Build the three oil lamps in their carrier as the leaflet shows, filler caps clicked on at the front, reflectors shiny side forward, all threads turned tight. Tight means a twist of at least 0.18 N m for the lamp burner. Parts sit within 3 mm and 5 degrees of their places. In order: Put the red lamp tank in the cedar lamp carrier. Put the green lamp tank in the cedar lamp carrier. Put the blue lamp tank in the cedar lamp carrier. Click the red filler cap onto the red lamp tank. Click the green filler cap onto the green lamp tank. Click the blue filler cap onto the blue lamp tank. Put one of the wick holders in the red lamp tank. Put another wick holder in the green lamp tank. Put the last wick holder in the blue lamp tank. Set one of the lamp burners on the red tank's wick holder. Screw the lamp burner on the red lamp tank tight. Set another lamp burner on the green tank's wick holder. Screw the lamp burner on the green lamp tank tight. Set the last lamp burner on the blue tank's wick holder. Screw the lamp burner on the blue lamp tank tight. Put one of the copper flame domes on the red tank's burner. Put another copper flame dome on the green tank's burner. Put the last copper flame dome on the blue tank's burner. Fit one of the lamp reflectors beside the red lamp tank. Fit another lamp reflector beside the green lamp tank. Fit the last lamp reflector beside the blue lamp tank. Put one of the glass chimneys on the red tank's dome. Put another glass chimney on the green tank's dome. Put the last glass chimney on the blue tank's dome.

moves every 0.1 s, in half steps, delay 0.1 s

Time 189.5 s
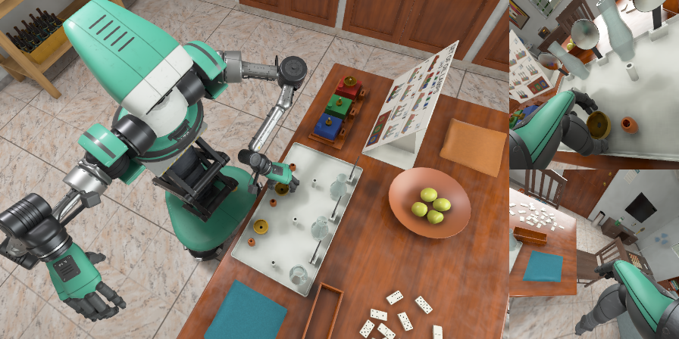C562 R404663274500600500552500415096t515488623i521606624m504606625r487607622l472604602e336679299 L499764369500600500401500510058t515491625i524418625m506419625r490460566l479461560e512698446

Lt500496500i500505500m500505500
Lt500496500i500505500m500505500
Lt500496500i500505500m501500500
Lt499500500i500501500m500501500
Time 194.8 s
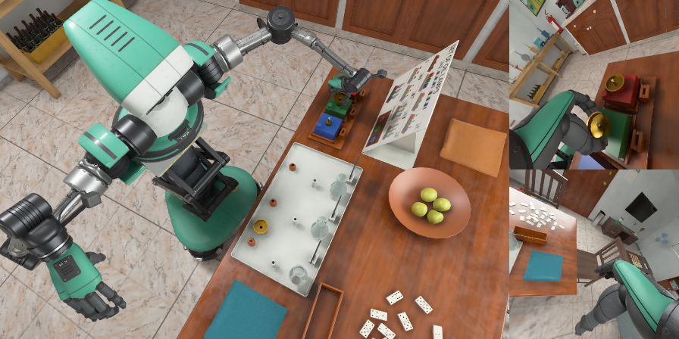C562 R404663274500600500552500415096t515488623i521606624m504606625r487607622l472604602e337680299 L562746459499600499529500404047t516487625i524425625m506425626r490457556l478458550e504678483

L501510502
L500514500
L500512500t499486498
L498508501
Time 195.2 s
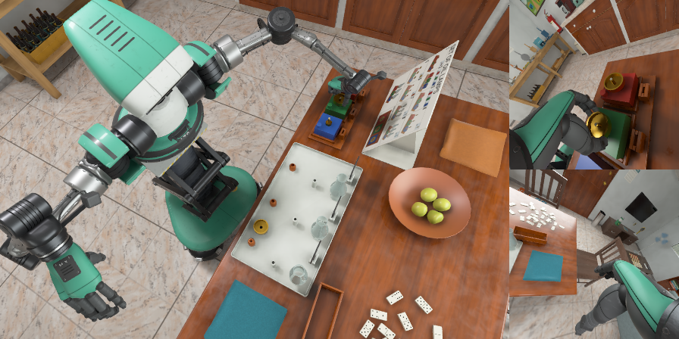C562 R404663274500600500552500415096t515488623i521606624m504606625r487607622l472604602e337680299 L562748459498600499529500404047t516487625i524425625m506425626r490457556l478458550e505678483

L498504501
hold
L500504500
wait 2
L500504500501512502500
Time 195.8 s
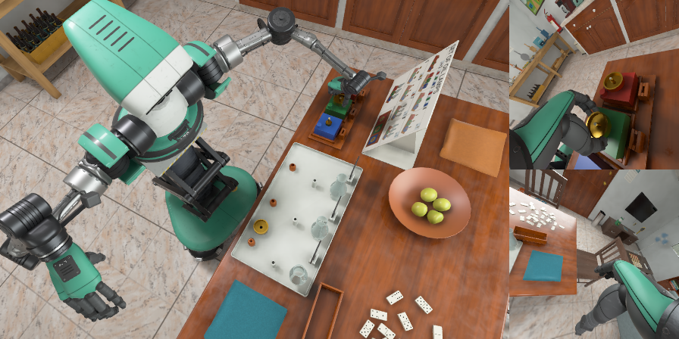C562 R404663274500600500552500415096t515488623i521606624m504606625r487607622l472604602e337680299 L562748459499600499529499404047t516487624i524425625m506425625r490457556l478458550e505678483

L500506500499528503500
L500506500498560501500
L500506500498590501500e461530562
L502506499500606500500
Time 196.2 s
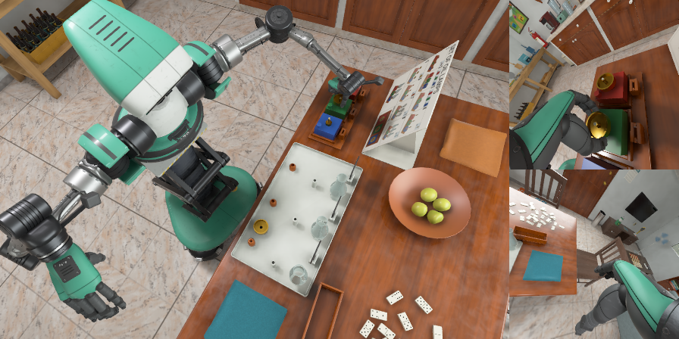C562 R404663274500600500552500415096t515488623i521606624m504606625r487607622l472604602e337680299 L562749458498600499491499400047t516487624i524425625m506425625r490457556l478458550e501681490

L502504499500610500500
L502504499500610500500
L501506497500610500500
L499506498500610500500
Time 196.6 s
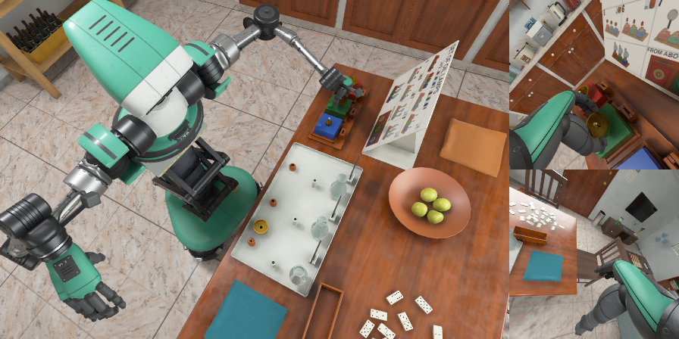C562 R404663274500600500552500415096t515488623i521606624m504606625r487607622l472604602e337680299 L562749458498600501425499434047t515487624i524425625m505425625r490457556l478458550e488689505

L499506498500610500500
L499506498500610500500e425540542
L499506498498610501500
L499506498498606501500
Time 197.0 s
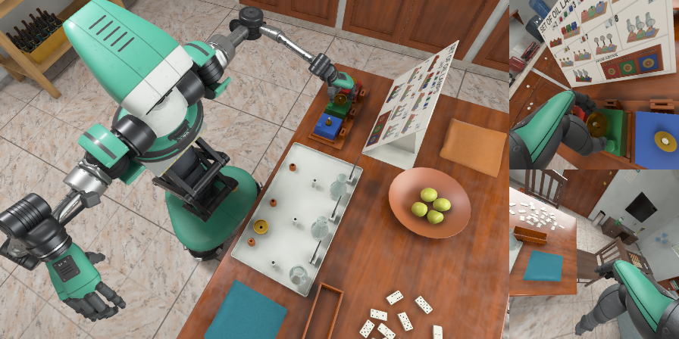C562 R404663274500600500552500415096t515488623i521606624m504606625r487607622l472604602e337680299 L562749458499600502400499505047t515487624i524425625m505425625r490457556l478458550e474696514

L497506499498602501500e478486514
L497506499498600501500
L497506499498598501500
L497504499497598499500
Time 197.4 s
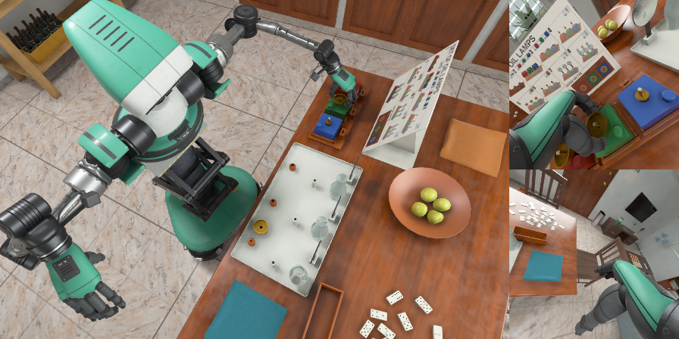C562 R404663274500600500552500415096t515488623i521606624m504606625r487607622l472604602e337680299 L562749457500600503421499562047t515487624i524425625m505425625r490457556l478458550e472694515

L497504499498600501500
L498504501498604501500
L498504501498608501500
L498504501498610501500
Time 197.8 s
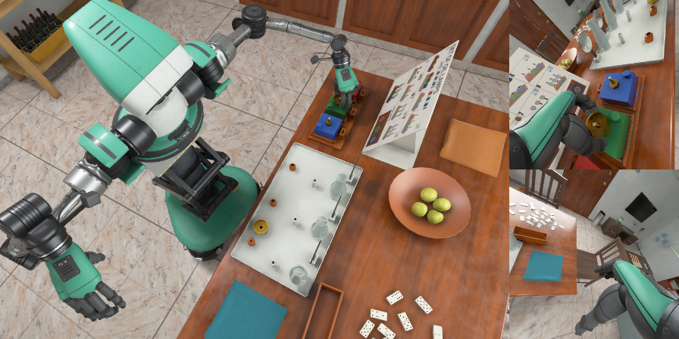C562 R404663274500600500552500415096t515488623i521606624m504606625r487607622l472604602e337680299 L561749457502600501490499600047t515488624i524425625m505425625r490457556l478458550e484690508

L498504501501610502500
L498502501501598502500
L498502501499574503500
L499502498499546503500
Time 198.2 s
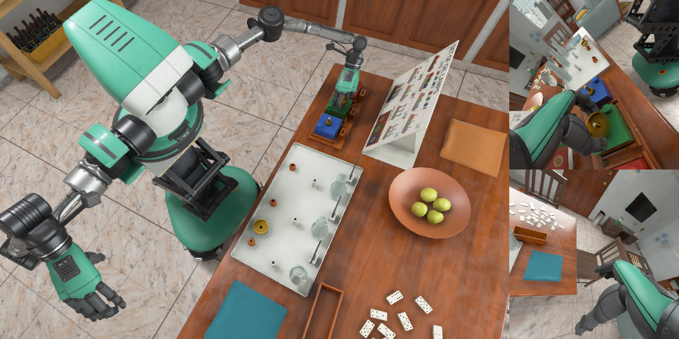C562 R404663274500600500552500415096t515488623i521606624m504606625r487607622l472604602e337680299 L561749457503600499549499587047t515488624i524425625m505425625r490457556l478458550e496686497

L499502498
hold
L500502500500502500500
hold
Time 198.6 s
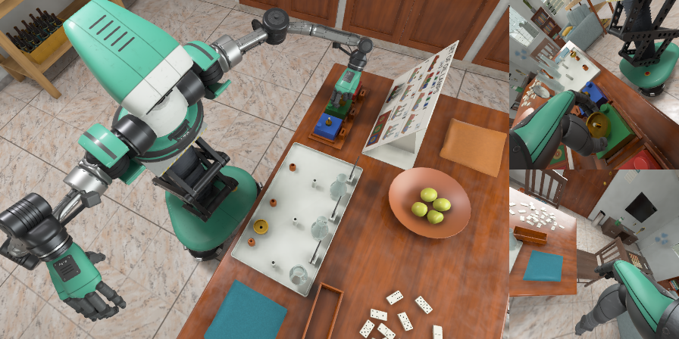C562 R404663274500600500552500415096t515488623i521606624m504606625r487607622l472604602e337680299 L561749457502600499561500580047t516488624i524426625m505425625r490457556l478458550e500685492

hold
L499502498500498500500t500492499i499503499m501503499
L499502498500494500500t500499500i500501500m500501500
L500498500500482500500t500501500i500499500m500499500
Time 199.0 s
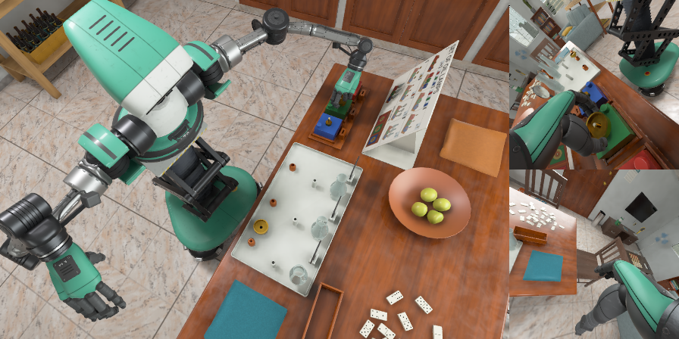C562 R404663274500600500552500415096t515488623i521606624m504606625r487607622l472604602e337680299 L561749457502600499559500581049t515489624i524426625m506425625r490457556l478458550e499685493

L502492499500464500500t500501500i500498500m499498500
L502492499500434500500t500501500i500497500m500497500
L502494499500408500500t500502500i500497500m500497500
L501496502500396500500t500504500i500493500m500493500r500501502l500501501
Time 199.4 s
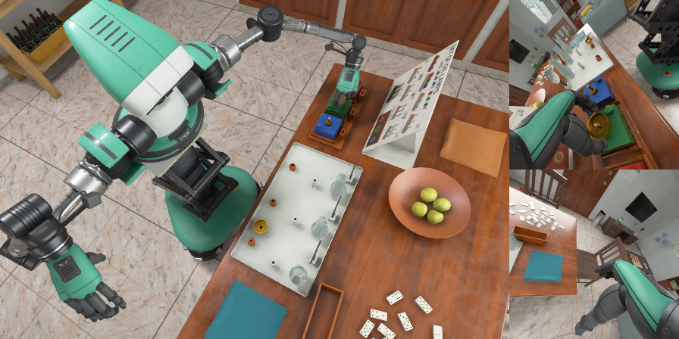C562 R404663274500600500552500415096t515488623i521606624m504606625r487607622l472604602e337680299 L561748457502600501521499598054t515491624i524423625m506422625r490457556l478458550e491687502

L501494502500394500500t500502500m500494500r500502506l501502505e418532561
L502496499499392498500t500499500r500501504l500502504
L503498498499392498500t500497500i500498500r500503504l501501506
L501500502499398498500m501499500r500502504
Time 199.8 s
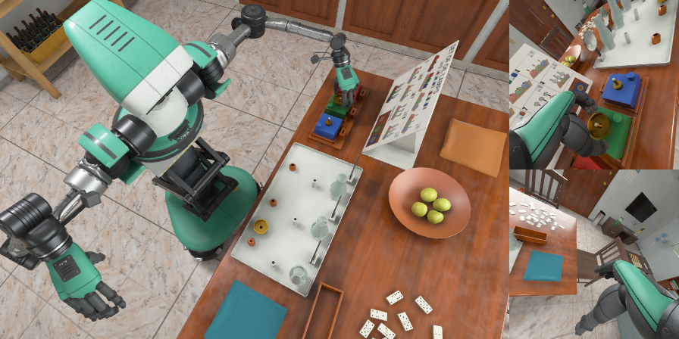C562 R404663274500600500552500415096t515488623i521606624m504606625r487607622l472604602e337680299 L562747457500600501457499590061t515492624i524417625m506417625r490458560l478460555e480692511

L501498502501404497500l501501504e462500519
L500498500501408497500l500500502
L502498499501408497500r500500502l500500501
L500498500500404500500l500500501e514496496
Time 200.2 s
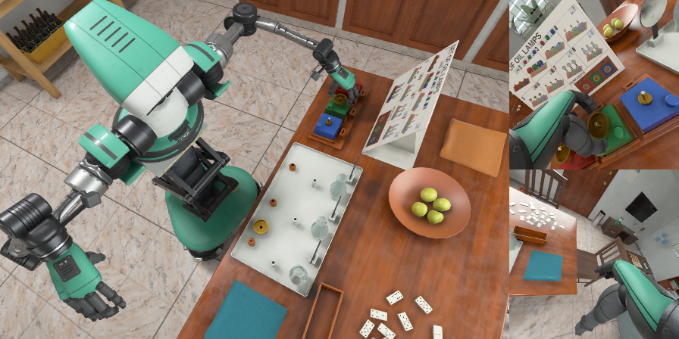C562 R404663274500600500552500415096t515488623i521606624m504606625r487607622l472604602e338680299 L562747458500600501406499535060t515491624i524416625m506416625r490461564l478461559e471692516

L501498502500398500500r500499501
L501500502502394499500r500499501
L501500502503392498500
L501500502503392498500
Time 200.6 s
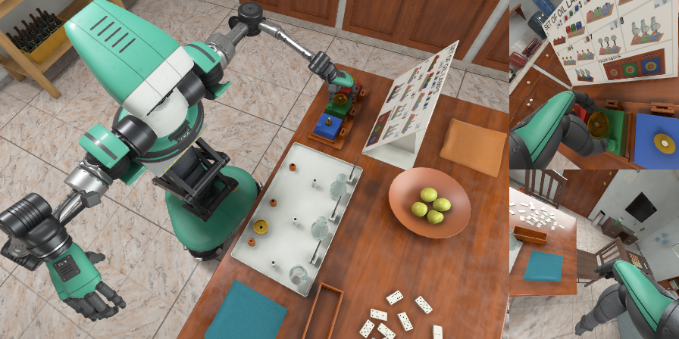C562 R404663274500600500552500415096t515488623i521606624m504606625r487607622l472604602e338680298 L562747458499600499404499473060t515491624i524416625m507416625r490460566l478461560e477691513

L499500503503392501500
L498500501503394501500
L497502499503394501500e574480430
L497502499503392501500
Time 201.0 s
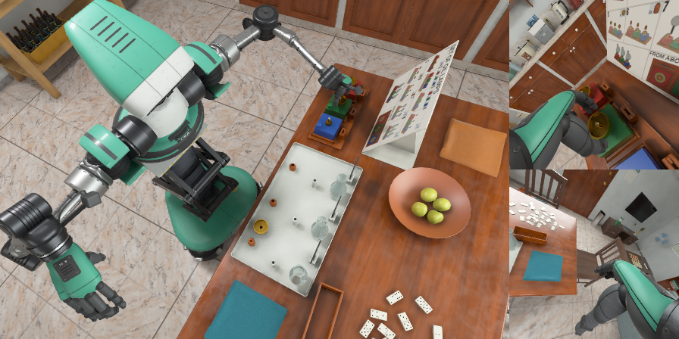C562 R404663274500600500552500415096t515488623i521606624m504606625r487607622l472604602e337680299 L562747458500600499456499410060t515491624i524416625m507416625r490460566l479461560e494687499

L498498501503392501500
L496504500501404502500
L497506499501428502500
L500506500501456502500e519496469
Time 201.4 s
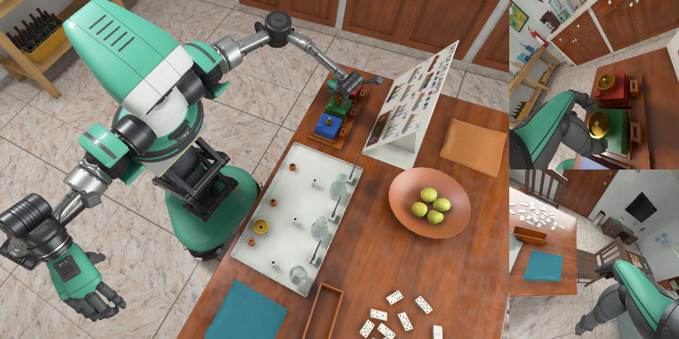C562 R404663274500600500552500415096t515488623i521606624m504606625r487607622l472604602e337680299 L562748458501600500521500402060t515491624i524416625m507416625r490460566l479461560e503686487

L500502500501480502500
hold
hold
hold
Lt500494500i500505500m500505500
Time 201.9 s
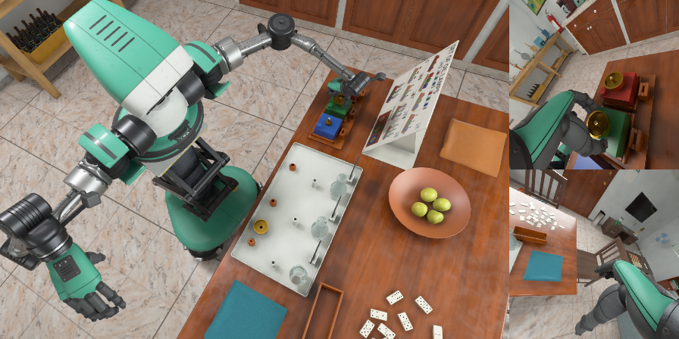C562 R404663274500600500552500415096t515488623i521606624m504606625r487607622l472604602e337680299 L562748458500600500529500404060t515491624i524416625m507416625r490460566l479461560e504685484

L500500500500502500500
Li500505500m500505500
L500500500500502500500t500501500i500505500m500505500
L500500500500504500500i500505500m500505500
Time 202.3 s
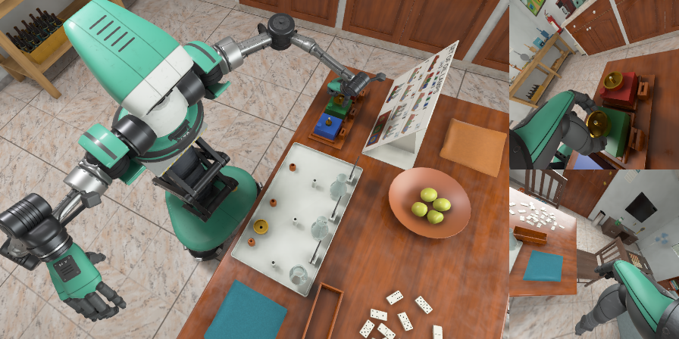C562 R404663274500600500552500415096t515488623i521606624m504606625r487607622l472604602e337680299 L562748458500600500529500404050t515486624i524421625m506421625r490460566l478461560e504685485

L500500500500508500500t500496500i499501500m500501500
L500500500500526500500t500490499i499502500m500501499r500500498l500500498
L500500500500548500500t500485499i499504500m500503499r500500497l501500497
L500500500500574500500m500505499
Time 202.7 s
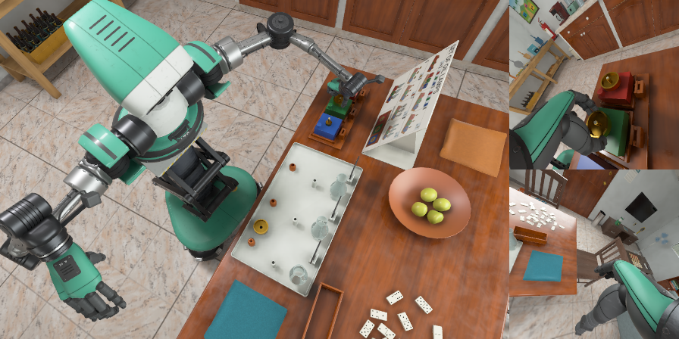C562 R404663274500600500552500415096t515488623i521606624m504606625r487607622l472604602e337680299 L562748458500600500511500401048t515485624i523422626m506421625r490460564l479461558e503685488

L501500502498594501500t500487498i500508499m500507499r500500497l501499497
L501500502498602501500r500500497
L500502500498604501500l500500498
L500502500500604500500t501486498r500500497l500500498
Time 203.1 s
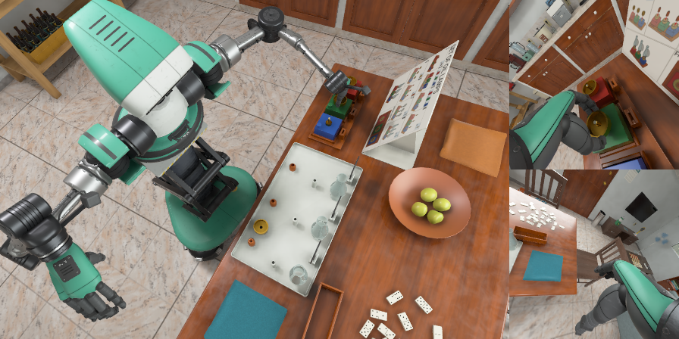C562 R404663274500600500552500415096t515488623i521606624m504606625r487607622l472604602e337680299 L562748458500600500453500412048t515485624i524423625m506422625r490460561l479460555e496687497

L499500498498604501500
L499502498498604501500r500499497l500499498e419518555
Re500500500 L499502498497606499500
L499502498497606499500e435518539
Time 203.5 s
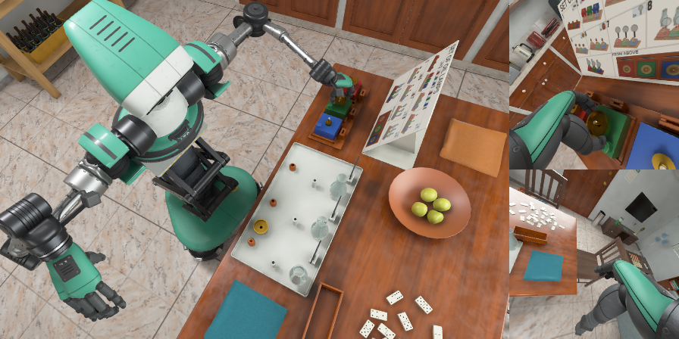C562 R404663274500600500552500415096t515488623i521606624m504606625r487607622l472604602e337680299 L562749458500600501406500467047t515485624i524423625m506422625r490459558l479460553e482689510

L499502498498604501500r499499498l500499498
L499502498498598501500
L500502500498590501500
L500502500498588501500t503487498r500498499
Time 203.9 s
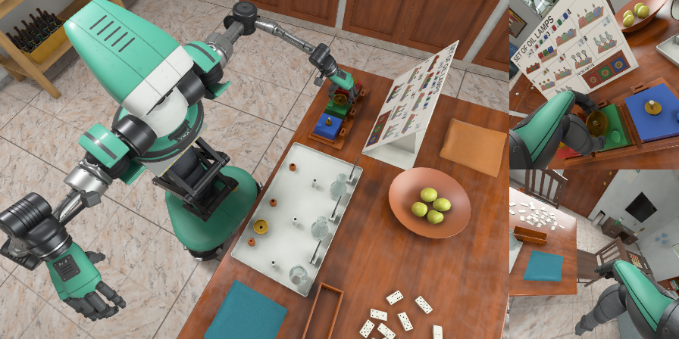C562 R404663274500600500552500415096t515488623i521606624m504606625r487607622l472604602e337680299 L562749458500600500410500543047t514485624i524423625m506422625r490458556l478458551e471691516

L500502500498588501500
L499502498499590503500
L499502498499596503500
L499502498499602503500
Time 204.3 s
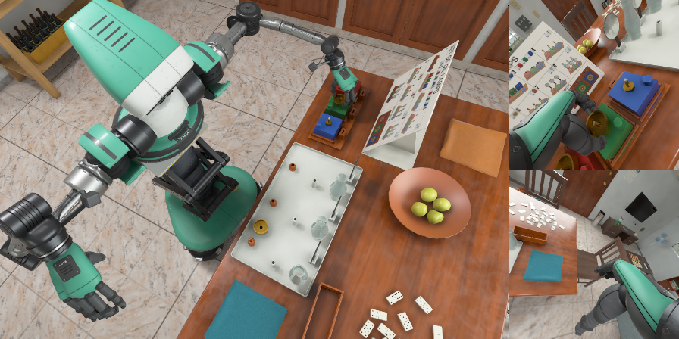C562 R404663274500600500552500415096t515488623i521606624m504606625r487607622l472604602e337680299 L562749458500600500453500588047t515485624i524423625m506422625r490457556l478458551e477691513

L499502498499606503500
L497502499501606502500
L497502499501606502500
L497500499501598502500e576480422
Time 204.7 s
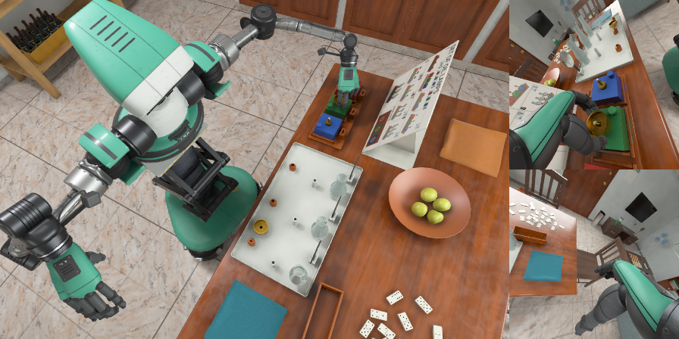C562 R404663274500600500552500415096t515488623i521606624m504606625r487607622l472604602e337680299 L562749458500600500525500597047t516485624i524423625m506423625r490457556l478458551e493688501

L497500499501578502500
L497500499501552502500
L497502499502526503500t499486498i499506499m500505499
hold
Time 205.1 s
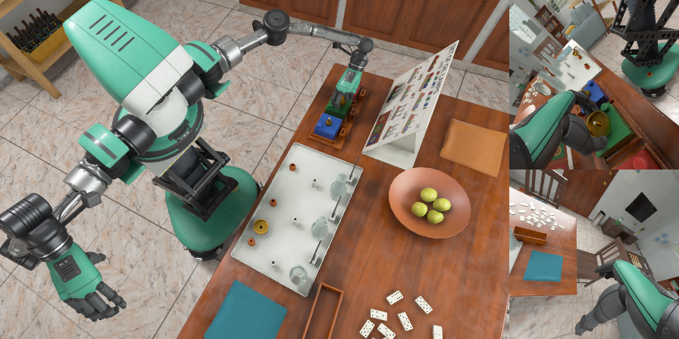C562 R404663274500600500552500415096t515488623i521606624m504606625r487607622l472604602e337680299 L562749458500600499560501580048t517486624i524423625m506423625r490457556l478458551e500686492

hold
L498500501503498501500t499487498i499505499m500504499
L498498501503494501500t500494500i500502500m500502500
L498494501502480499500t501500500i500499500m500499500
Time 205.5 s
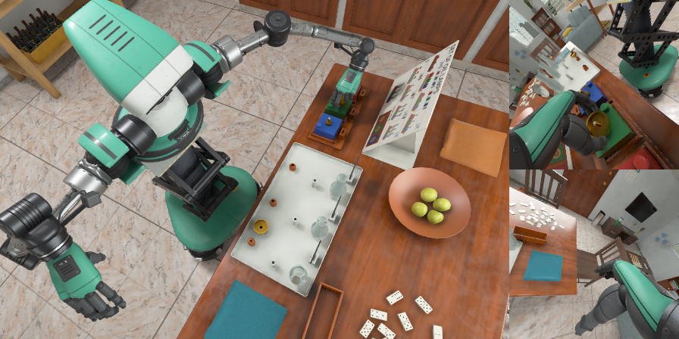C562 R404663274500600500552500415096t515488623i521606624m504606625r487607622l472604602e337680299 L562749458500600500559500580048t515486624i524423625m506423625r490457556l478458551e501686491

L500490500500464500500t501501500i500499500
L500490500500434500500t501501500i500498500m500498500
L500494500500410500500t501502500i500498500m500498500
L498496501502396499500t501504500i500496500m500496500
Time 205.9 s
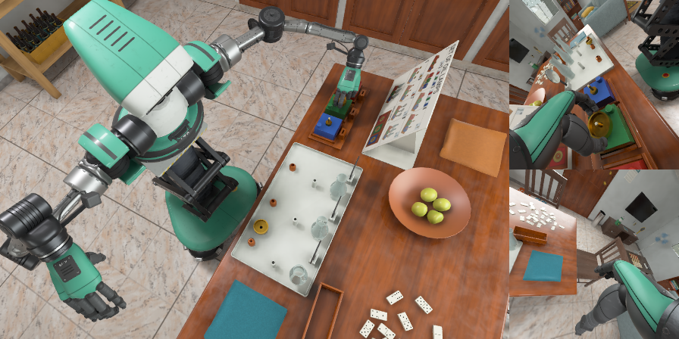C562 R404663274500600500552500415096t515488623i521606624m504606625r487607622l472604602e337680299 L562748458499600501521500598052t516488624i524421625m506421625r490457556l478458551e492687501

L498496501501392497500t500503500i500495500m500495500r500502504l500501504e411524570
L500498500499392498500t499501500l500501503
L500498500498394497500r500502507l501502506e426518544
L500498500499400498500r500500504l500501503
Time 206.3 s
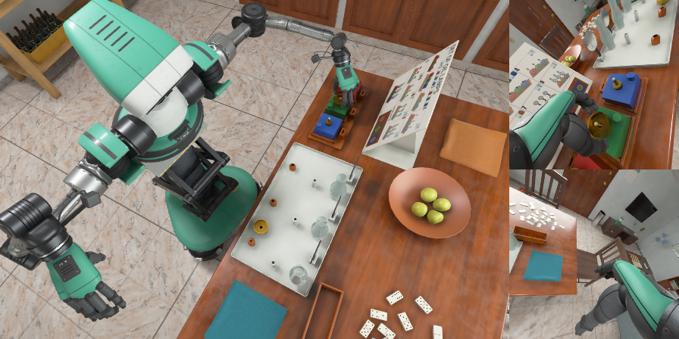C562 R404663274500600500552500415096t515488623i521606624m504606625r487607622l472604602e337680299 L562747458499600500449499586059t516491624i524416625m506416625r490459560l478460555e477691513

L500498500501406497500r500500504l500500503
L500500500501410497500r500500502l500500502e477496512
L500500500501412497500r500500502
L500500500502408499500r500500502
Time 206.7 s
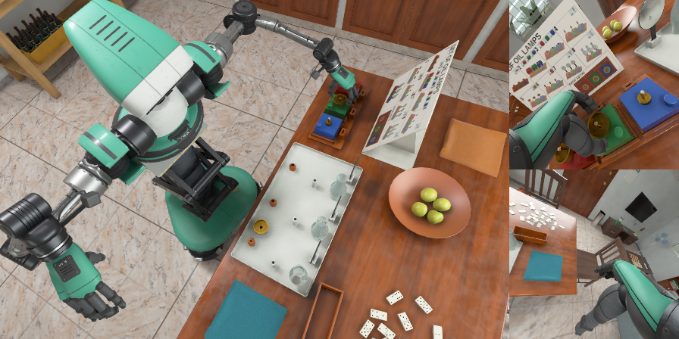C562 R404663274500600500552500415096t515488623i521606624m504606625r487607622l472604602e337680299 L562747458500600500410500544059t516491624i524416625m506416625r490459564l478460558e471690516

L500500500502402499500l501500501
L500500500502396499500r500501501
L501498502502394499500
L501500502503392501500
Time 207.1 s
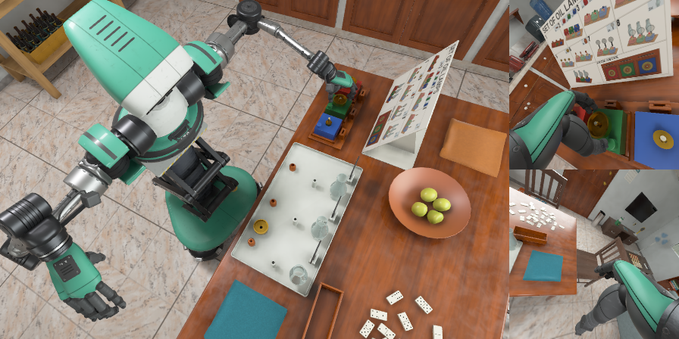C562 R404663274500600500552500415096t515488623i521606624m504606625r487607622l472604602e337680299 L562747458500600499403500477059t516491624i524416625m506416625r490460566l479461559e476689514

L501500502503392501500
L500502500503392501500
L498502501503392501500
L498502501504392502500e569490426
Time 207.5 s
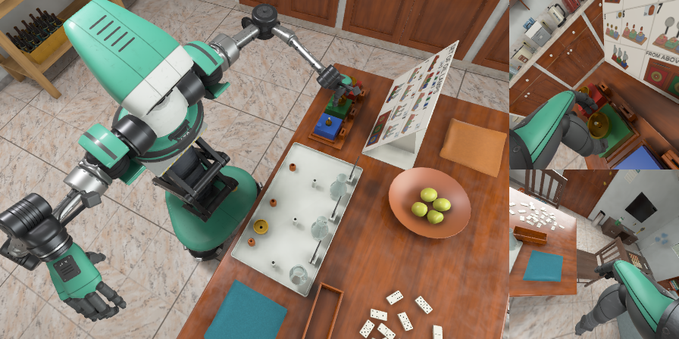C562 R404663274500600500552500415096t515488623i521606624m504606625r487607622l472604602e337680299 L562747458502600498453499412059t516491624i524416625m506416625r490460566l479461559e494687500

L498502501504392502500
L500500500503400501500
L497506499501424502500
L497508499501450502500
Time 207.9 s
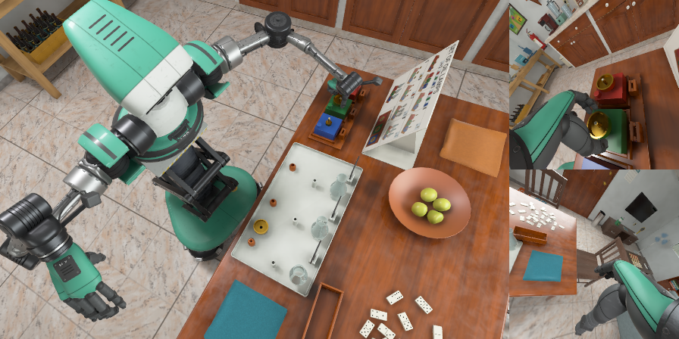C562 R404663274500600500552500415096t515488623i521606624m504606625r487607622l472604602e337680299 L562748458501600500514500401059t516491624i524416625m506416625r490460566l479461559e502686489

L498504501501476502500
hold
hold
Lt499498500i500501500m500501500
Lt499495500i500505500m500505500
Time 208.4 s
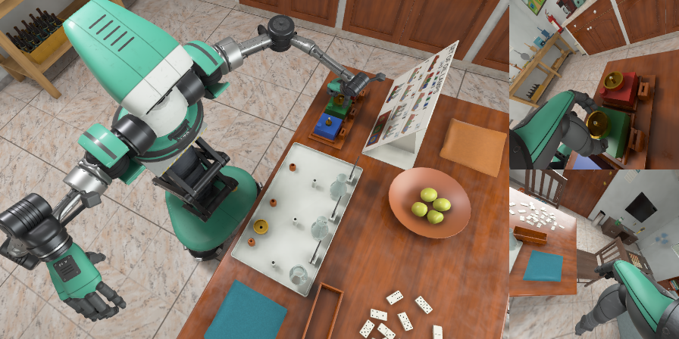C562 R404663274500600500552500415096t515488623i521606624m504606625r487607622l472604602e337680299 L562749458500600500529500404059t515490624i524416625m506416625r490460566l479461559e504687485

L500500500500502500500t500495500
Lt500495500i500505500m500505500
L500500500500504500500t500496500i500505500m500505500
L500500500500508500500t500501500i500505500m500505500
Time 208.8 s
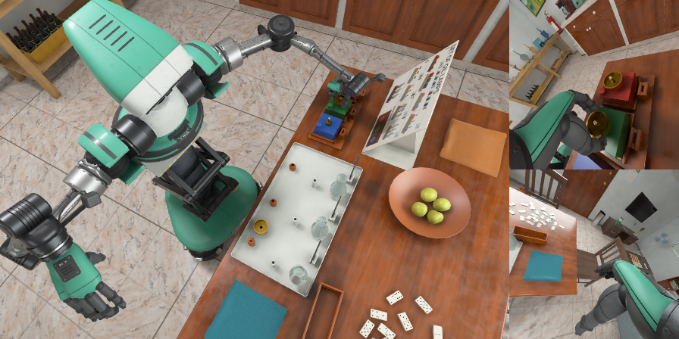C562 R404663274500600500552500415096t515488623i521606624m504606625r487607622l472604602e337680299 L562749458500600500528500404050t515486624i524421625m506421625r490460566l479461559e504687485

L500500500500526500500t500498500i499501500m500501500
L500500500498548501500t500492499i499503499m500502499r500500499l500500499
L500500500498574501500t500486499i499505500m500504499r500500497l500500497
L500500500500594500500t500486498i499506499
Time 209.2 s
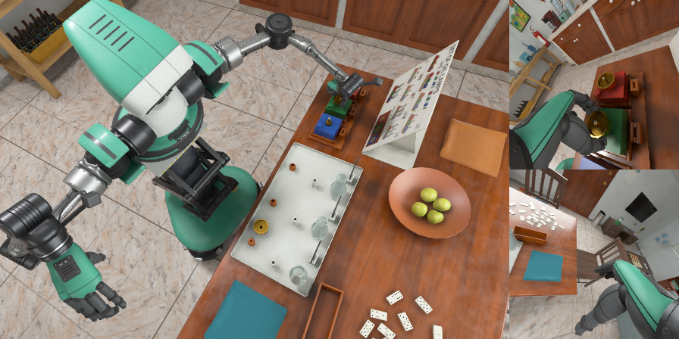C562 R404663274500600500552500415096t515488623i521606624m504606625r487607622l472604602e337680299 L562749458500600500497500400048t515485624i524422625m506422625r490460565l479460558e501687491

L500500500500604500500t500486498i499508499m500507499r500500497
L500500500498604501500r500500497l501499498
L500500500498604501500l501499498
L500500500498604501500i500508499r500500497l501499498e424510564
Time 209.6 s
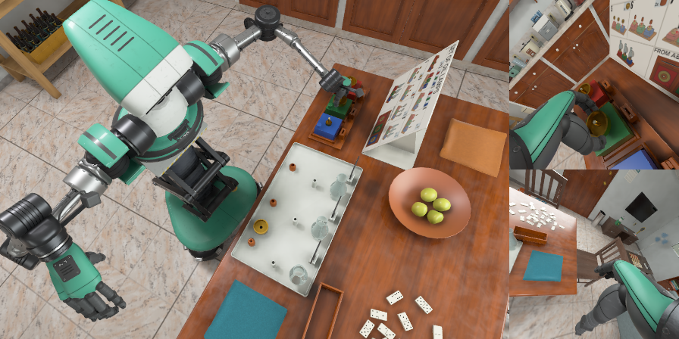C562 R404663274500600500552500415096t515488623i521606624m504606625r487607622l472604602e337680299 L562749458500600500437500422047t515485624i524422625m506423625r490460561l479460555e493687501

Re502500499 L500500500498604501500l500500498
L499502498498604501500r500499497l500500498e426516548
Re495494503 L499500498497604499500
L499502498496604500500r500499498l500499498e449514527
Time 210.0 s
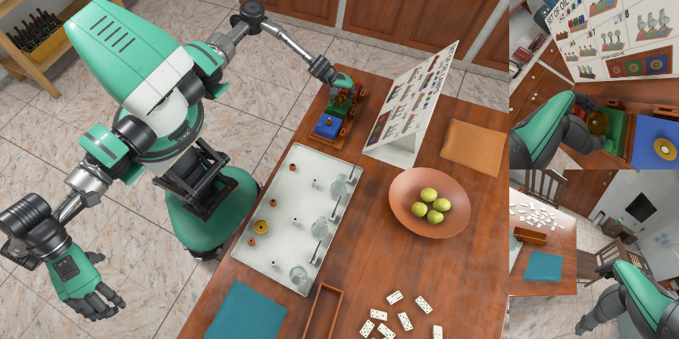C562 R404664274500600500552500415096t515488623i521606624m504606625r487607622l472604602e338680298 L562749458500600501400500494047t514484624i524423625m506422625r490459558l479459553e475690514

L499500498497598502500
L500502500498592501500e490492504
L500502500498588501500t502487498r499499499
L499502498498586501500
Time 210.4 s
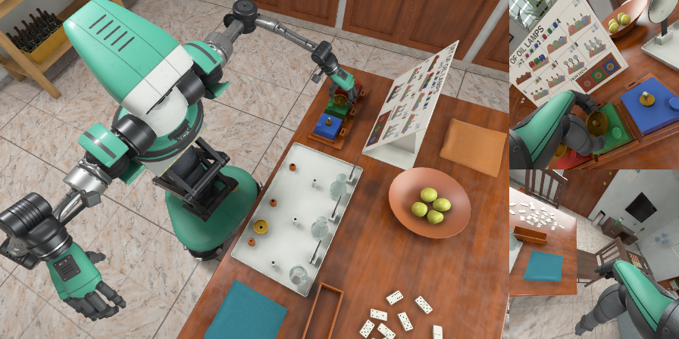C562 R404663274500600500552500415096t515488623i521606624m504606625r487607622l472604602e337680299 L562749458500600501414499550047t514485624i524423625m506423625r490459557l478459551e472689516

L499500498498590501500
L499500498498596501500t503486498r500498499
L499502498498602501500
L499500498498606501500
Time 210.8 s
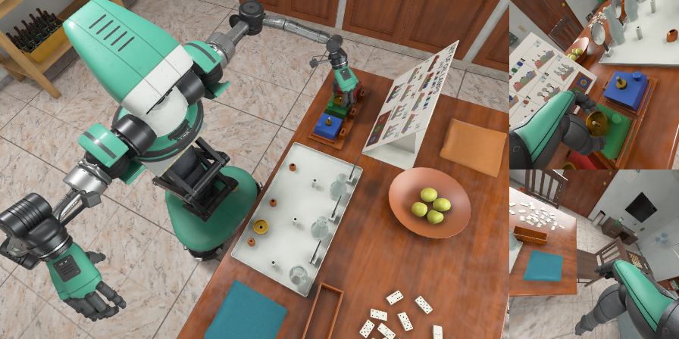C562 R404663274500600500552500415096t515488623i521606624m504606625r487607622l472604602e337679299 L562749458500600500470500595047t515485624i524423625m506423625r490457556l478458551e481689511

L497500499501606502500
L497500499501606502500
L497500499501598502500
L499500498501576502500
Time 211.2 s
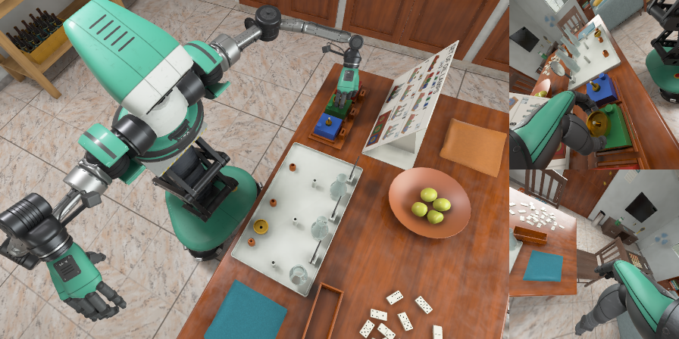C562 R404663274500600500552500415096t515488623i521606624m504606625r487607622l472604602e337679299 L562749458500600500534500594047t515485624i524423625m506423625r490457556l478458551e493687501

L499500498501550502500
L497500499501524502500
hold
hold
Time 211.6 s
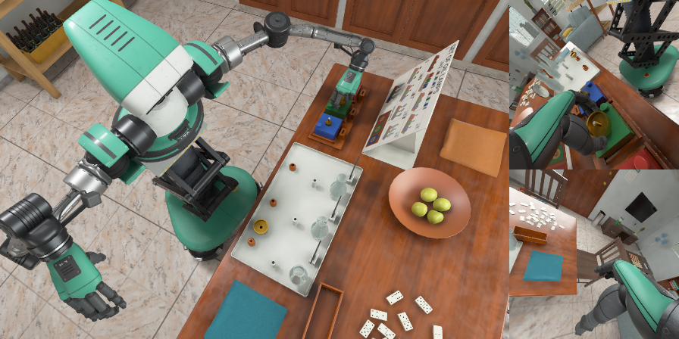C562 R404663274500600500552500415096t515488623i521606624m504606625r487607622l472604602e337679299 L562749458499600499561501579047t516486624i524424625m506424625r490457556l478458551e501687491

L500498500502498499500t500487499i499505500m500504499
L500498500502494499500t500494500i499502500m500502500
L500494500502480499500t500501500i500500499m500499500
L500490500500462500500i500499500
L500490500500434500500t500501500i500498500m500498500
